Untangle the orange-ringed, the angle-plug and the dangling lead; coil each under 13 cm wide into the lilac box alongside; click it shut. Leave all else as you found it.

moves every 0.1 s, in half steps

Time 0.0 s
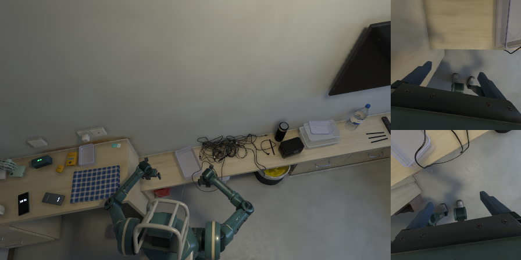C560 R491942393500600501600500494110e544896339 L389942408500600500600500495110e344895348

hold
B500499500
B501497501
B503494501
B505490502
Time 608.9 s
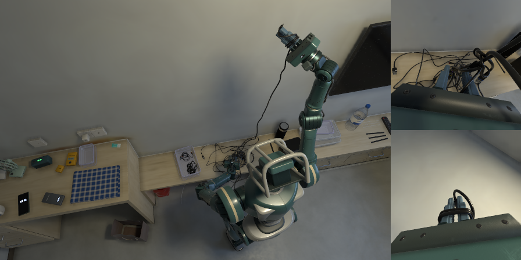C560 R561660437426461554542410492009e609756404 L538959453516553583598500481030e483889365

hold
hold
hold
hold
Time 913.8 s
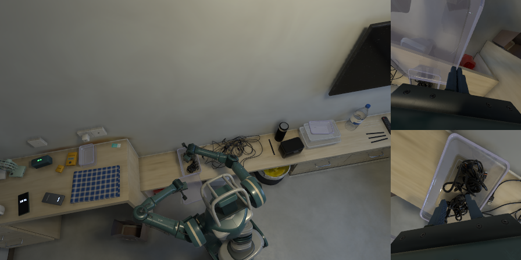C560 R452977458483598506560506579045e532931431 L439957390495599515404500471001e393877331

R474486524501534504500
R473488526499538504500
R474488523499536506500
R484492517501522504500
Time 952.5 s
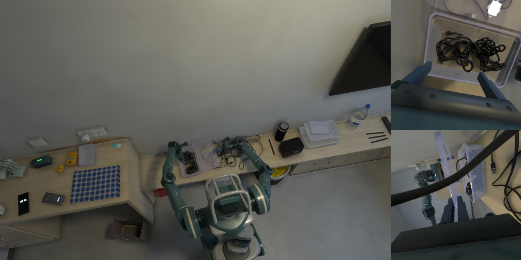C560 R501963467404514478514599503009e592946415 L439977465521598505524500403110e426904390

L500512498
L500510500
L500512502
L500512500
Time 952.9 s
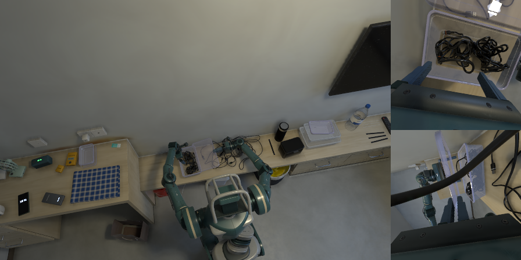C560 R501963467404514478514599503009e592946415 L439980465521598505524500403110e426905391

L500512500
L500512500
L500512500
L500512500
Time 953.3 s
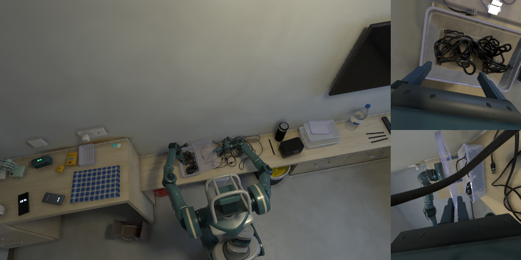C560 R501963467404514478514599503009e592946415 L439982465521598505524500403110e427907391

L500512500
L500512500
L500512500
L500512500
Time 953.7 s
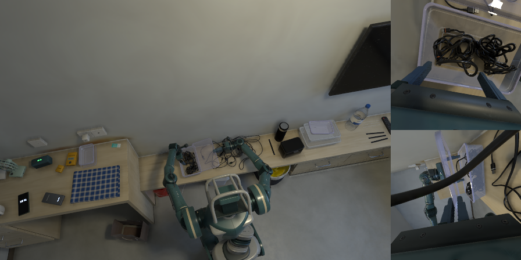C560 R501963467404514478514599503009e592946415 L439984465521598505524500403110e428909391

L500510500
L500506500
hold
hold
hold
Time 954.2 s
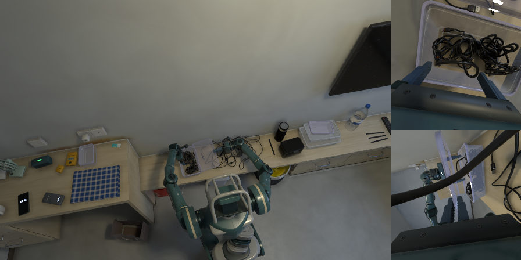C560 R501963467404514478514599503009e592946415 L439986465521598505524500403110e429910391

L501502496500500500488
L502504492500500500476
L502506492
L504506493502500500476
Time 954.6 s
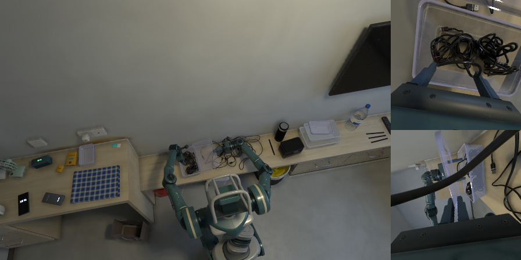C560 R501963467404514478514599503009e592946415 L439987464520598505524500403084e427909390

L502504490
L502502490500500500490
L502502492498500500490
L502502490500500500490
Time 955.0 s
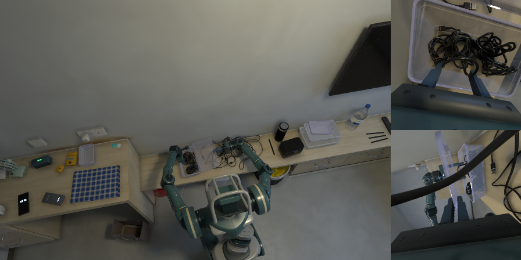C560 R501963467404514478514599503009e592946415 L440987463520598505524500403064e424908389

L502500490500500500490
L502498490500500500490
L504496493500500500490
L502496492500500500490
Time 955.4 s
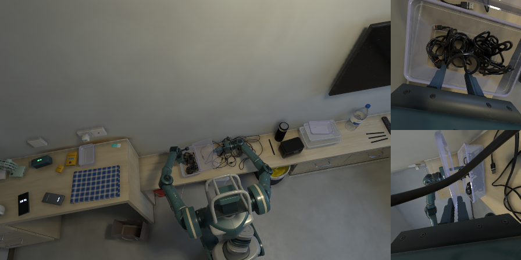C560 R501963467404514478514599503009e592946415 L440987460520598505524500403040e422907388

L501498494500500500490
hold
L500500500500500500504
hold
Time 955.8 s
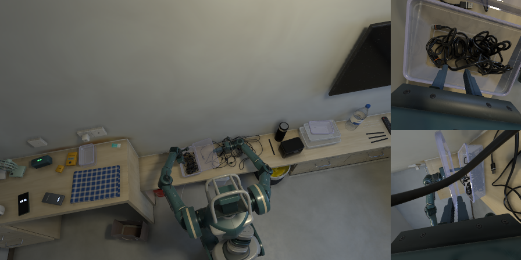C560 R501963467404514478514599503009e592946415 L440987460520598505524500403038e421906387

hold
hold
hold
L503502497500500500494
L503502495500500500488
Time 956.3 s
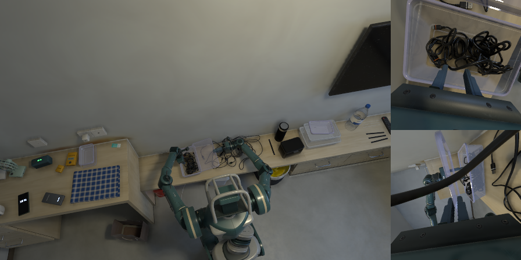C560 R501963467404514478514599503009e592946415 L440987460520598505524500403038e421906387

L503502495
L503502495
hold
L500500498500500500514
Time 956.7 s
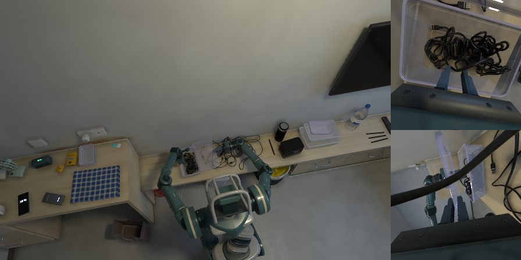C560 R501963467404514478514599503009e592946415 L441987459520598505524500403026e420906387

L500500502
L499500506498500500522
L500500510
L498498510500500500514
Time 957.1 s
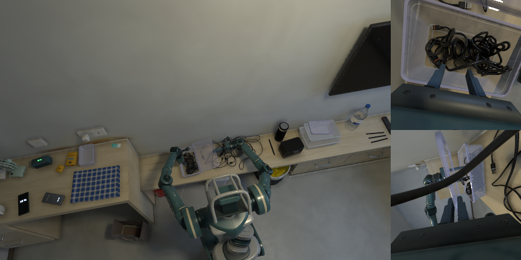C560 R501963467404514478514599503009e592946415 L441987459520598505524500403049e421907388

L497484505
L492468500
L492458500
L494456499500500500540
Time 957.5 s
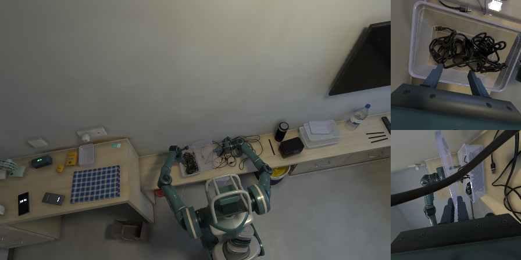C560 R501963467404514478514599503009e592946415 L440982460520598505524500403060e420904387

L498452500500500500540
L501448502500500500540
L507446504500500500532
L509446506
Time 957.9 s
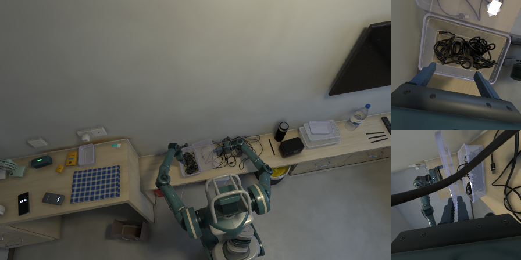C560 R501963467404514478514599503009e592946415 L440971461520598505524500403095e418897386

L505466503
L504486501
hold
L500500500
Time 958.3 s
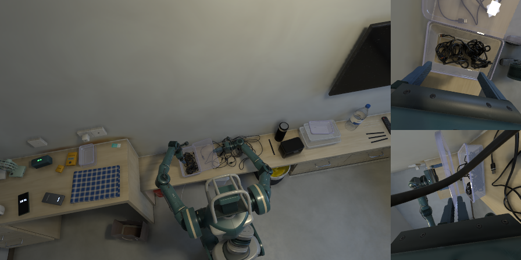C560 R501963467404514478514599503009e592946415 L441967461520598505524500403109e419895386

hold
hold
L498484489500500500490
R492500498 L497466479
R459502492 L494454474
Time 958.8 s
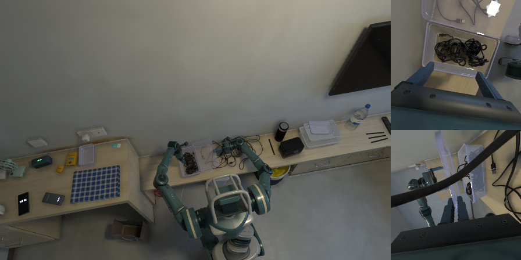C560 R500963467404514478514599503009e591946415 L441962458520598505524500403099e416892384

R421504485 L495460476
R402504480 L497476485
R398504479
R400506480
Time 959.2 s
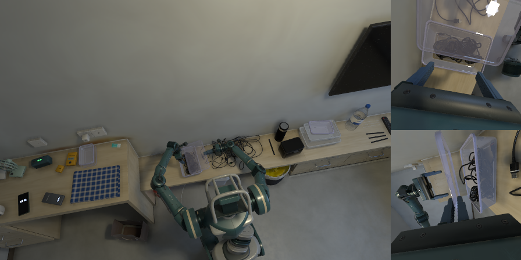C560 R480964463404514477514599503009e580948416 L440958456520598505524500403099e413888381

R400506480e435500507 L500500500
R406508481e433496506
R413512485e432496502
R432520490e439496496
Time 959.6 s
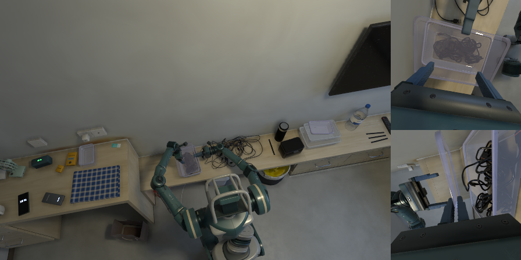C560 R461967460404514477514599503009e566948417 L440958456520598505524500403099e413888381

R452526495
R473528500
R487528503
R503524505
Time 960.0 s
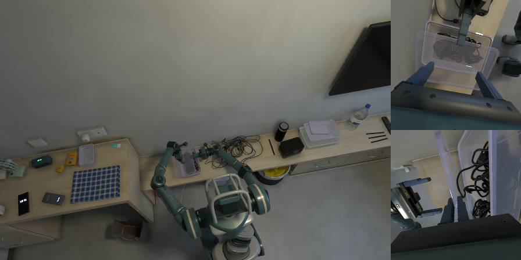C560 R456973460404514478514599503009e556947416 L440958456520598505524500403099e413888381

R513520505
R519516507
R521512507
R521508505
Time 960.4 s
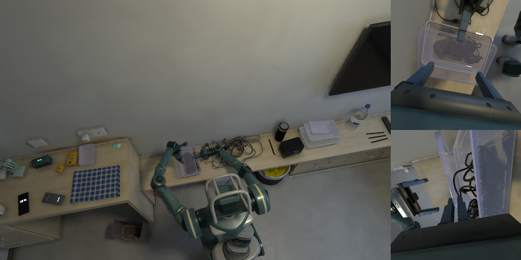C560 R460976461404514478514599503009e557948416 L440958456520598505524500403099e413888381

R521508505
R521506505
R523506506
R523508506
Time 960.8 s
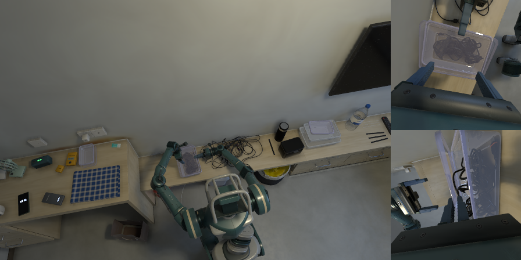C560 R464977462404514478514599503009e559948416 L440958456520598505524500403099e413888381

R519508505
R512504503
hold
R500500500
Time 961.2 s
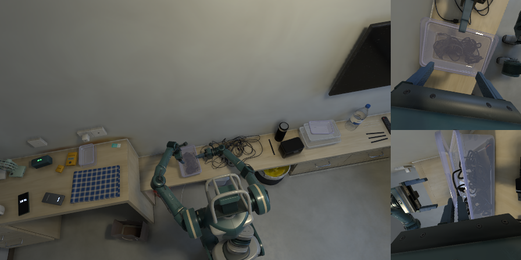C560 R466978462404514478514599503009e561949416 L440958456520598505524500403099e413888381

hold
hold
hold
L508524502499500504500
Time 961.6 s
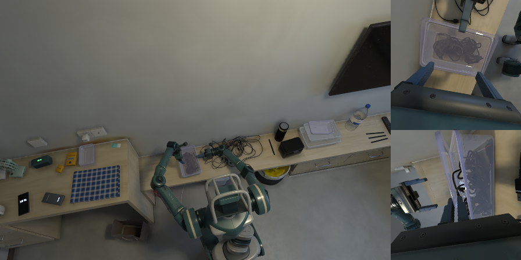C560 R466978463404514478514599503009e561949416 L440958456520598505524500403099e413888381

L516548504498500510500
L521564505495500513500
L521560505497500514500e535518527
L521562505497500512500e537518525
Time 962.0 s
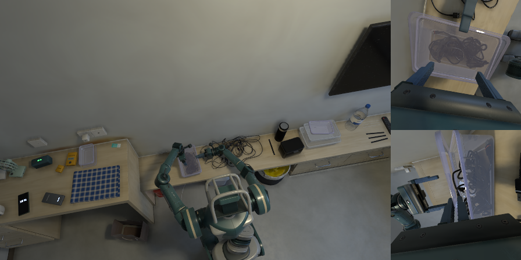C560 R466978463404514478514599503009e561949416 L444969457512599503524500403099e419892386

L519556505497500512500e534520521
L512536503498500508500
L506512501
hold
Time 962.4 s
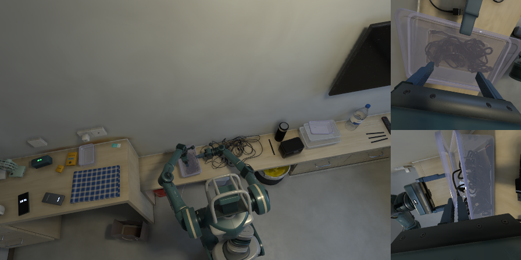C560 R466978462404514478514599503009e560948416 L447977457507600502524500403099e423895389

hold
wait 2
R502502500
R502506500
R504508501
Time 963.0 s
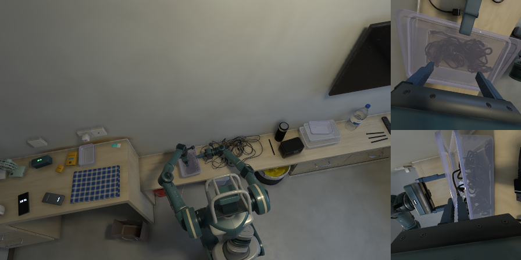C560 R466978463404514478514599503009e560948416 L447977457507600502524500403099e423895389

R508504502
R508502502
hold
hold
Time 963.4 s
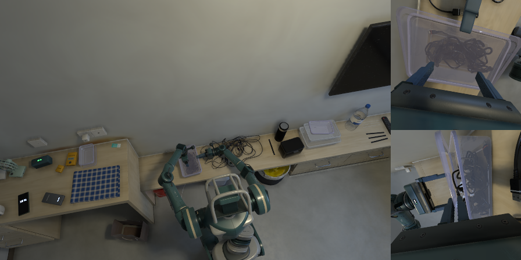C560 R467979463403513478513599503009e561949415 L447977457507600502524500403099e423895389

hold
L500502500
L500506500
L500508500
L500510500
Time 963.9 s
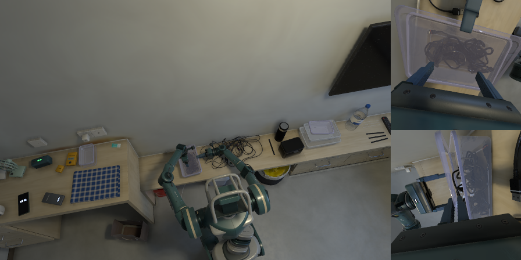C560 R467979463403513478513599503009e561949415 L447978457507600502524500403099e423896389

L500510500
L500510500
L498508500
L498508500
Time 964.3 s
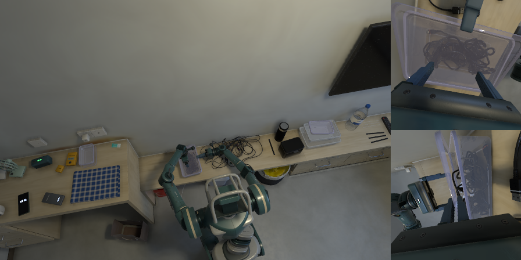C560 R467979463403513478513599503009e561949415 L447980457507600502524500403099e424897389

L498508500
L500510500
R500500500500500500500 L500500500
hold
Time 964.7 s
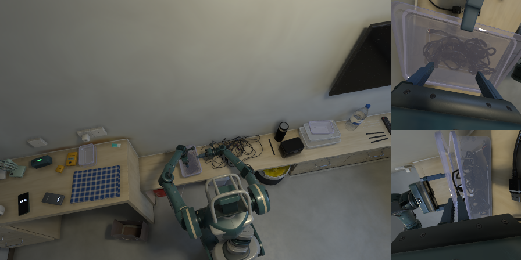C560 R467979463403513478513599503009e560949415 L446980457507600502524500403099e424898389

hold
hold
hold
hold
R500498500500500500510
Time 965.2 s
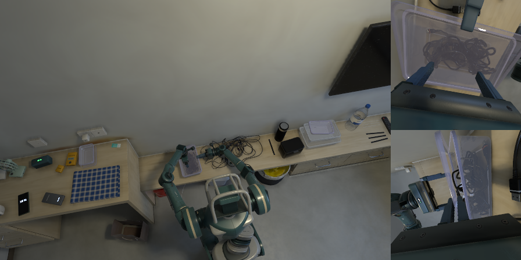C560 R468979463403514478513599503009e561949415 L446980457507600502524500403099e424898389

R500496500500500500509
hold
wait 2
R502500500
R510498502
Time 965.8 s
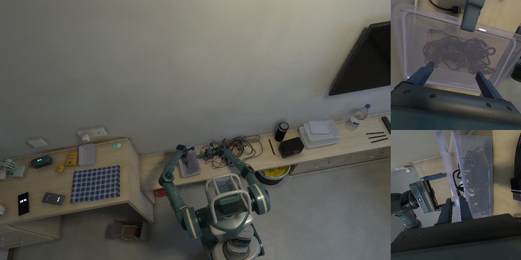C560 R468978463403514478513599503018e561949415 L446980457507600502524500403099e424898389

R521496505
R527496507
R527496507
R527496507
